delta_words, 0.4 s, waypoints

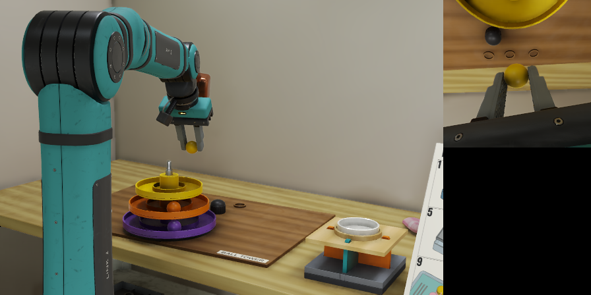R -66 324 1575, 12 89 44, -96 0 27, 29. Camera 507, 0 21 98, 100 -1 0

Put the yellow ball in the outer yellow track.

R left 26 up 10 near 119 tipnear 1 ccw 9 close 2
